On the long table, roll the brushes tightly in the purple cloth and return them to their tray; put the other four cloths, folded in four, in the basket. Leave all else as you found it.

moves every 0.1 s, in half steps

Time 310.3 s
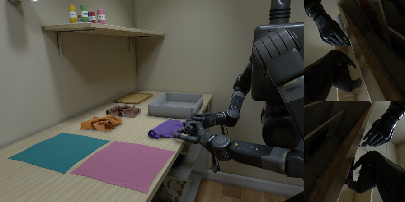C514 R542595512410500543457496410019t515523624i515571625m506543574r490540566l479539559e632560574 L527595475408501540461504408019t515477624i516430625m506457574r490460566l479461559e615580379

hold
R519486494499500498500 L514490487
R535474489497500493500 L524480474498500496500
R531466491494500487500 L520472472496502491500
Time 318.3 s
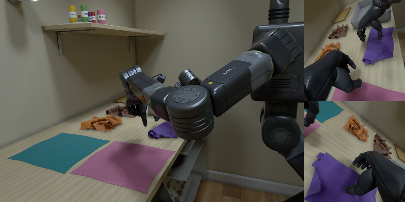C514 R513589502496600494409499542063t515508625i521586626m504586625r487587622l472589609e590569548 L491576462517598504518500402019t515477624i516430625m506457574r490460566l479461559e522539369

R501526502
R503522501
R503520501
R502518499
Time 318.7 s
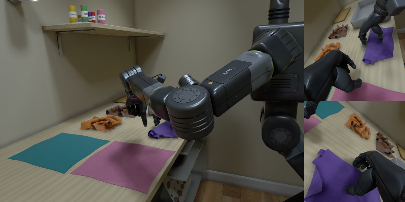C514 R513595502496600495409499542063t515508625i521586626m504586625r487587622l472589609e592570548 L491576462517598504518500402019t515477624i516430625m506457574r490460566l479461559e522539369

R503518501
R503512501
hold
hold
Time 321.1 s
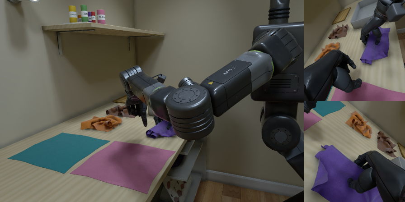C514 R513597502496600495409499543030t516527623i521570625m504574624r487570622l472571610e593571547 L491576462517598504518500402019t515477624i516430625m506457574r490460566l479461559e522539369

Rt500503500i500496500r500498500
Rl501499500
Rr500497500
Rt500506499i499495499m500499500l500498500
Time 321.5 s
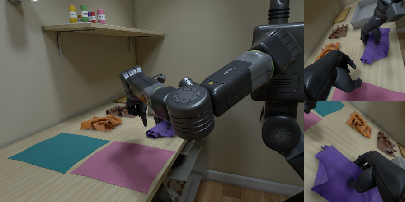C514 R513597502496600495409499542030t515526624i521569625m504573625r487569622l473570610e593571547 L491576462517598504518501402019t515477624i516430625m506457574r490460566l479461559e522539369

Rt500508499i499494499m500498500
Rt501509498i500494499
Rt501510498i500493499m500498500r500497499
Rt501509498l500498500
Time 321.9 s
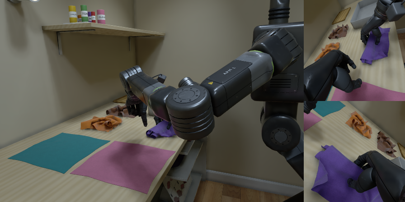C514 R513597502496600495409499542028t515527624i521569625m504571625r487568622l472568610e593571547 L491576462517598504518500402019t515477624i516430625m506457574r490460566l479461559e522539369

Rt500506499i500495499r500497500
Ri500495499r500497500
hold
Rr501497499
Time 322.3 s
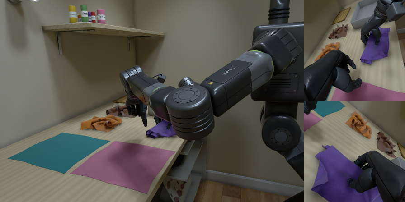C514 R513597502496600495409498542027t515527624i521568625m504570625r487567622l472567610e593571547 L491576462517598504518500402019t515477624i516430625m506457574r490460566l479461559e522539369

Ri500495499
hold
Rr500498499
hold
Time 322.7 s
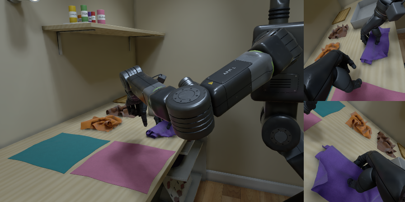C514 R513597502496600495409498542027t515527624i521568625m504570625r488567622l472567610e593571547 L491576462517598504518500402019t515477624i516430625m506457574r490460566l479461559e522539369

hold
Rr500499500
hold
hold
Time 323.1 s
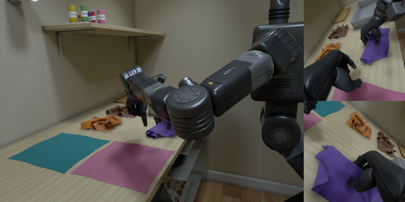C514 R513597502496600495409498542027t515527624i521568625m504570625r487567622l472567610e593571547 L491576462517598504518501402019t515477624i516430625m506457574r490460566l479461559e522539369

R503504501500498500500t500505499i500496499m500501500r500500499
R503504501500496500500t500497500i500503500m500505500r500506500l500507501
R503504501500494500500t500487501i500513501m500512501r500512501l499516501
R503502503500494500500t500483500i500516500m500513500r500513501l499519499
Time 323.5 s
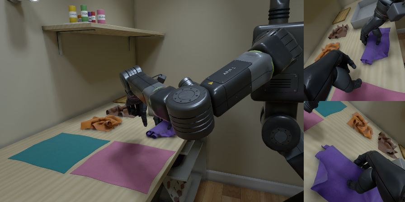C514 R513598502496600495408499540043t515519625i521576626m504579625r487576622l471579611e593571548 L491576462517598504518500402019t515477624i516430625m506457574r490460566l479461559e522539369

R503498503500494500500t500485500i500513500r500512500l501513498
R503496501498494501500t500492500r500508499
R500498500498494501500t500497500
R501498502500494500500
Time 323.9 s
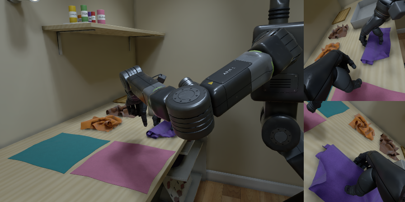C514 R513597502496600494407499536062t515508625i521586626m504585625r487586621l473588609e594571549 L491576462517598504518501402019t515477624i516430625m506457574r490460566l479461559e522539369

R502498504500494500500
R503498501501494502500
hold
hold
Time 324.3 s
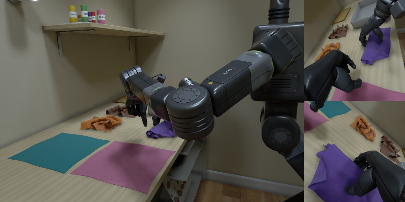C514 R513597502496600494406498533062t515508624i521586626m504585625r487586621l473588609e594570550 L491576462517598504518500402019t515477624i516430625m506457574r490460566l479461559e522539369

hold
R503486501 L507498506500492500500
R503472501e487488506 L509500511498482501500
R503462501 L513502514498476501500
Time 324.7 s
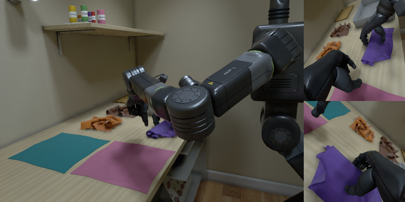C514 R513594502496600494406498533062t515508624i521586626m504585625r487586621l473588609e593569551 L492577463517598504526500403019t515477624i516430625m506457574r490460566l479461559e522539368

R503462503 L513502516499474503500
R506460508 L516502517501474502500
R511462515497502499500 L516500517501472502500
R518466527 L517502519498470501500
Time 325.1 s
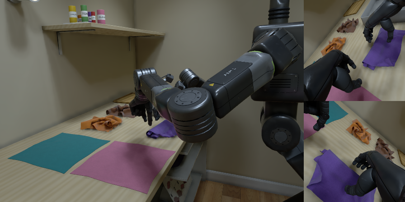C514 R514587504496600493406499534062t515508624i521586626m504585625r487586621l473588609e592567552 L495577466515599507544500410019t515477624i516430625m506457574r490460566l479461559e523540368

R522474536497502499500 L518502521496468502500
R525480543 L518504523497466503500
R527484543497502499500 L520504522499464503500
R527486543497502499500 L520506520499464503500
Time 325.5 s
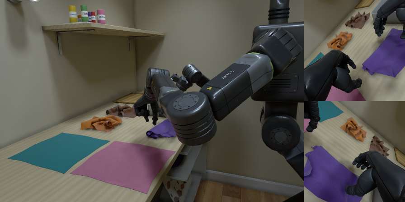C514 R519583511496600492406499534062t515508624i521586626m504585625r487586621l473588609e596566558 L498579470512599509562500421019t515477624i516430625m506457574r490460566l479461559e523544371

R527488543497504499500 L520508522499466503500
R526494541 L520510522498468501500
R526496539498502501500e536488532 L521510519498470501500
R522500536498502501500 L519510518497472503500
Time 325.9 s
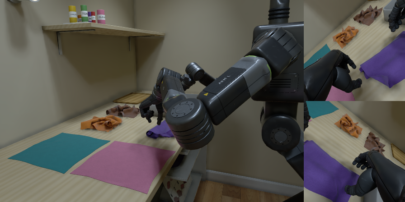C514 R524582520496599490407500536062t515508624i521586626m504585625r487586621l473588609e603564564 L502581474508599510580500440019t515477624i516430625m506457574r490460566l479461559e523549376

R521504532 L519512518497474503500
R517508530500502500500 L518512516496476502500e497518534
R516506526 L517510514498478501500
R511504515 L510504509
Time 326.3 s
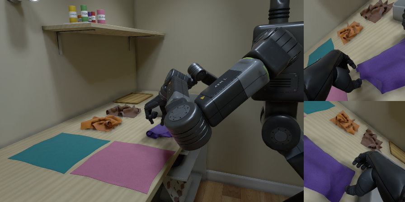C514 R527584526496599490407500538062t515508624i521586626m504585625r487586621l473588609e610563568 L505583478505599510589500454019t515477624i516430625m506457574r490460566l479461559e523553383

hold
hold
hold
R500498500
hold
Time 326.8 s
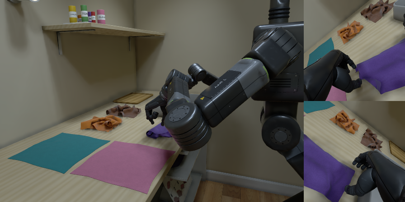C514 R528584526496599490407500537062t515508624i521586626m504585625r487586621l473588609e611563569 L505584478505599510589500454019t515477624i516430625m506457574r490460566l479461559e523554384

R500498500 L501500497
hold
hold
hold
Ri499501500
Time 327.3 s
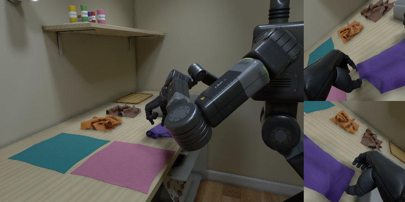C514 R527584526496599490407500537062t515508624i521586626m504585625r487586621l473588609e611563569 L505584478505599510589500454019t515477624i516430625m506457574r490460566l479461559e523554384

Rt500495500i498506500m500489498r500493499l500499501
Rt500488500i496513500m501468480r501473490l502483501
Rt500483499i495514499m502462461r502457466l506457487
Rt500485498i496513497m502475457r502465451l506453462
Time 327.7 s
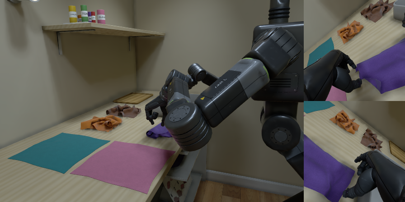C514 R527584526496599490407500537064t515497624i517599626m505553604r488556608l475565609e611563569 L505584478505599510589500454019t515477624i516430625m506457574r490460566l479461559e523554384

Ri498507498m501491472r501484459l503474452
Rl501494469
R500498500m500499496r501500495l499503489
Rr501500498l500501497
Rl500501497
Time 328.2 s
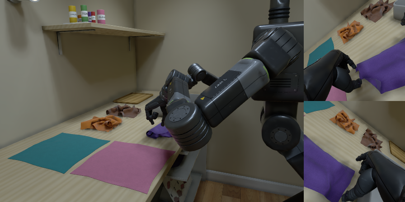C514 R527584526496599490407500537071t515488623i515606624m506544575r490540567l478539563e611563569 L505584478505599510589500454019t515477624i516430625m506457574r490460566l479461559e523554384

Rl501500497
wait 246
Rm500500501
Ri502500500m499502514r500499505l500499502
Ri504500500m498519538r499505531l502496516
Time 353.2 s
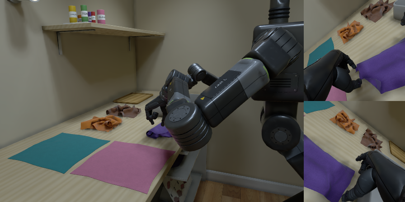C514 R527584526496599490407500537071t515488623i517605624m505544584r491539570l479538561e611563569 L505584478505599510589500454019t515477624i516430625m506457574r490460566l479461559e523554384

Ri505500500m498543546r497535553l498514542
Rm499552532r492560546l493550544
Rm500539511r496555522l492563524
Rm500521500r503529504l495544502
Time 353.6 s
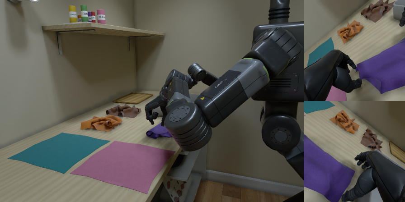C514 R527584526496599490407500537096t515488623i521605624m504595625r484592624l473582610e611563569 L505584478505599510589500454019t515477624i516430625m506457574r490460566l479461559e523554384

Rm500512500r503515498l499522493
Rl500509496
Rl500506497
hold
hold
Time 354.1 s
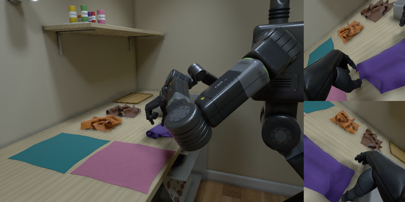C514 R527584526496599490407500537096t515488623i521605624m504607625r487607622l472605602e611563569 L505584478505599510589500454019t515477624i516430625m506457574r490460566l479461559e523554384

R498496490501502502500t500509502i500492502m500497500r500497500l500498501 L497492493500502500500
R494494481502502504500t500515502i500486502m500491500r500491500l500493504 L493486483500504500500
R491492474502502506500t500517501i500485501m500488500r500488500l501492504 L490484476500506500500
R488490472505502507500i500489500m500488500r500488500l501493503 L489484474500506500500
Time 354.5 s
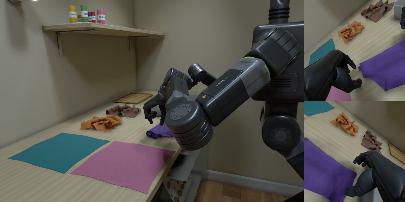C514 R526583522493599492408497539074t515504625i521590626m504596625r487596622l472597606e608564566 L503582474505599509587500451019t515477624i516430625m506457574r490460566l479461559e523552381

R488490472505502507500t500504500i500497500m500488500r500489500l501492503 L488482472500508500500
R487492471503502507500t500504500i500499500m500499500r500494500l500493503 L488482472500508500500
R487492471503504507500t500501500i500498500m500496500r500496500 L487480471500508500500
R488492466505504507500i500498500 L487480471500510500500
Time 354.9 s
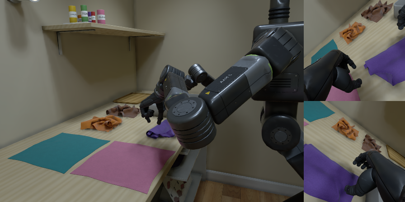C514 R523581517488599495409491541065t515508624i521587626m504589625r487588622l472590609e603566562 L500578468506599509584500446019t515477624i516430625m506457574r490460566l479461559e524548374

R487492464506504508500 L486478467500510500500
R485496465507504510500 L483478466500510500500
R484500463507504510500 L485476465501510502500
R484504463507506510500e475510472 L485476465501510502500
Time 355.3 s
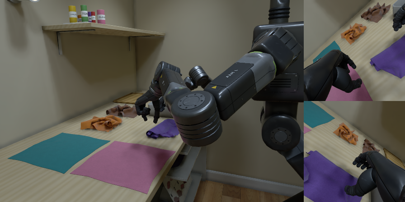C514 R519581509482598500411484543064t515508624i521586626m504587625r487587622l472589609e598568556 L497574461506599509580501440019t515477624i516430625m506457574r490460566l479461559e525542367

R486510463507506510500 L487476464501512502500
R486514467507506510500 L487478464501512502500
R488522472504504509500 L489480465503512503500
R491526480503504507500 L492484466503512503500
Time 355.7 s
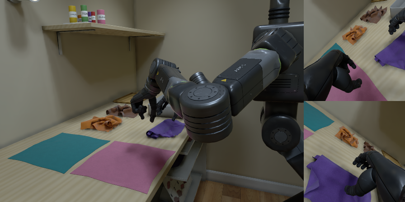C514 R516585503475597505414476545064t515508624i521586626m504587625r487587622l472589609e595571550 L494570454505599510575503434019t515477624i516430625m506457574r490460566l479461559e528536358

R493528488 L495486469503512503500
R496530495 L496488471503512503500
R498530501501500502500 L495488474504510505500
R499528503 L494488476504510505500
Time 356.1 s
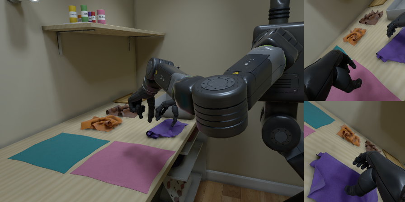C514 R515590502474596506415474546064t515508624i521586626m504587625r487587622l472589609e596573547 L493568449504599512570506429019t515477624i516430625m506457574r490460566l479461559e533531351

R499524503 L498488479503510503500
R499522503 L498490479502508504500
R499516503e502498504 L499492487501504502500
hold
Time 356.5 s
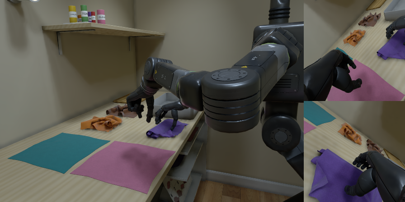C514 R514595502474596506415474546064t515508624i521586626m504587625r487587622l472589609e598573548 L492566445502599513566509425019t515477624i516430625m506457574r490460566l479461559e536527347

hold
hold
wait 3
L502498504
hold
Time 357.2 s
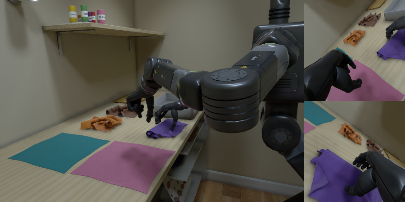C514 R514595502474596506415474546064t515508624i521586626m504587625r487587622l472589609e597573548 L492566445503599514566509425019t515477624i516430625m506457574r490460566l479461559e536527347

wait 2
Rt500505500i500496500m500495500r500495500l500497500
hold
Ri500496500m500495500r500495500l500497500
Rt500504500i500495500m500495500r500495500l500496500
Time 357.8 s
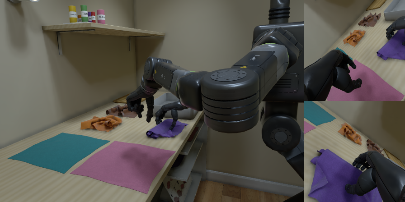C514 R514595502474596506415474546056t515512624i521583626m504582625r487583622l473586609e597573548 L492566445503599514566509425019t515477624i516430625m506457574r490460566l479461559e536527347

Rt500504500m500495500r500495500l500496500
Rt500504500i500495500m500495500r500495500l500496500
Rt500504500i500495500m500495500r500495500l500497500
Rt500504500i500494500m500495500r500495500l500497500
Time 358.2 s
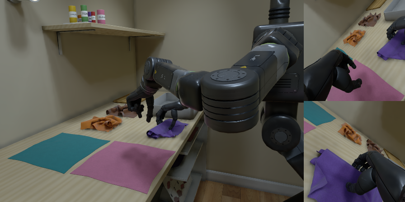C514 R514595502474596506415474546046t515516624i521577626m504577625r487577622l473581610e597573548 L492566445503599514566509425019t515477624i516430625m506457574r490460566l479461559e536527347

Rt500504500i500494500m500495500r500495500l500497500
Rt500504500i500494500m500495500r500495500l500497500
Rt500499500i500494500m500495500r500495500l500496500
Rt500499500i500493500m500494500r500495500
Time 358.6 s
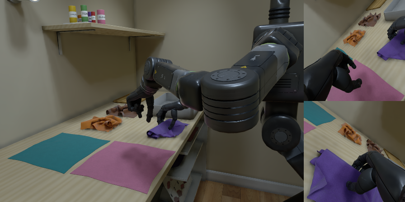C514 R514595502474596506415474546037t515519625i521571626m504571626r487570622l472577610e597573548 L492566445503599514566509425019t515477624i516430625m506457574r490460566l479461559e536527347

Ri500493500m500494500r500495500l500496500
Ri500493500m500494500r500495500l500496500
Ri500492499m500494499r500494500l500496500
Ri500491499m500493499r500494500l500496500
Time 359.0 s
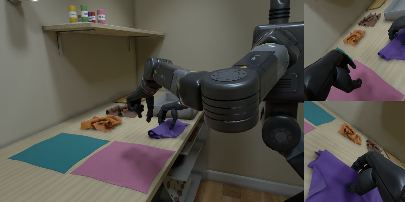C514 R514595502474596506415474546036t515514625i521564626m504565626r487564622l472571610e597573548 L492566445503599514566509425019t515477624i516430625m506457574r490460566l479461559e536527347

Ri500491499m500493499r500494499l500495500
Ri500497499r500493499l500495500
Rt500505500m500493500r500493499l500494500
Rm500493499l500494500
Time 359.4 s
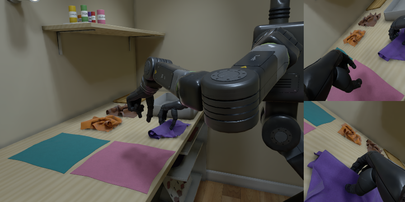C514 R514594502474596506415474546035t515511625i521561626m504561627r487559622l472565610e597573548 L492566445503599514566509425019t515477624i516430625m506457574r490460566l479461559e536527347

Rm500495499r501498499l500494500
Rt500511499i500496499m500496498r501497499l500491500
Rt500515498i500494498m500495497
Ri500494499r500498499
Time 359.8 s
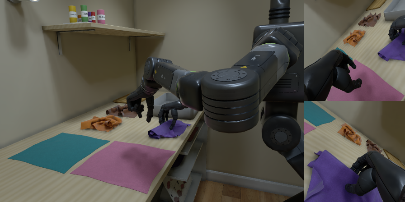C514 R514594502474596506415474546029t515515625i521559625m504558626r487557622l472555610e597573548 L492566445503599514566509425019t515477624i516430625m506457574r490460566l479461559e536527347

Rt500512499r500498499
R501502502t500506500i500497500m500497500l501498500
Ri500497500l501497500
Rt500506499i500496499m500496499l500497500
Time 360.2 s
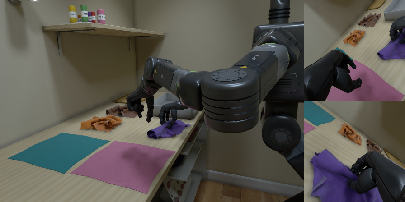C514 R514595502474596506415474546016t515524624i521554625m504555625r487556621l473552610e597573548 L492566445503599514566509425019t515477624i516430625m506457574r490460566l479461559e536527347

R501504502t500507499i500495499m501495499l500497499
R501506502m501494499
hold
R501508502t500508499i499496499l500499500
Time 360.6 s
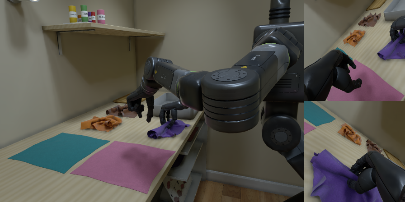C514 R514594502473596506415474546014t515524624i521552625m504554625r487556621l472549609e597573548 L492566445503599514566509425019t515477624i516430625m506457574r490460566l479461559e536527347

Ri499495499m500495499
hold
Rt501509499i500494499m500495499
Rm500495499
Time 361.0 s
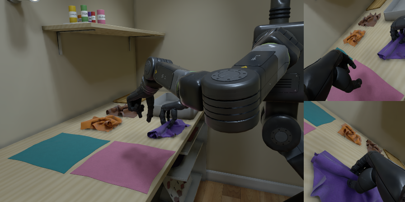C514 R514594502473596506415473546012t515524624i521552626m504551625r487556621l472549609e597573548 L492566445503599514566509425019t515477624i516430625m506457574r490460566l479461559e536527347

Rt501510498i500494498m500495499
Rt501512498i499493498m500494499
Rt501513497i499492497m500494498
Rt501512498i499493497
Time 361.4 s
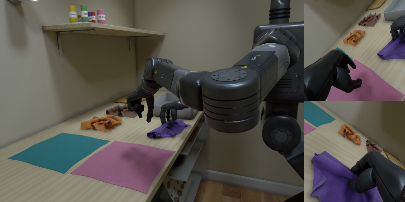C514 R514594502473596506415473546012t515523625i521551626m504550626r487556621l472549609e597573548 L492566445503599514566509425019t515477624i516430625m506457574r490460566l479461559e536527347

Rt501513498i500493498
Rt501515497i500493497m501494498
Rt501517497i499493497m501494498
Rt501513498i499494498
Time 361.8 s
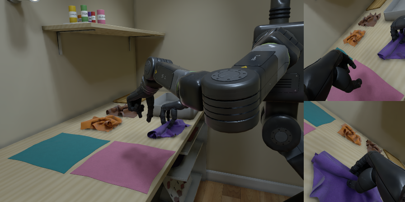C514 R514594502473596506415473546012t515523625i522550625m504550626r487556621l472549609e597573548 L492566445503599514566509425019t515477624i516430625m506457574r490460566l479461559e536527347

hold
R499504503
R497496503t501513498
R495486504t501515497i499493497
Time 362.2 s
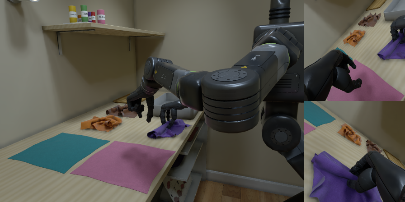C514 R514594502474596506415474546012t515523625i522550626m504550626r487556621l472549609e597573548 L492566445503599514566509425019t515477624i516430625m506457574r490460566l479461559e536527347

R493476505t501516497i499492497
R492466506t501517496i499491496
R492464506t501518496m500494497
R493462505
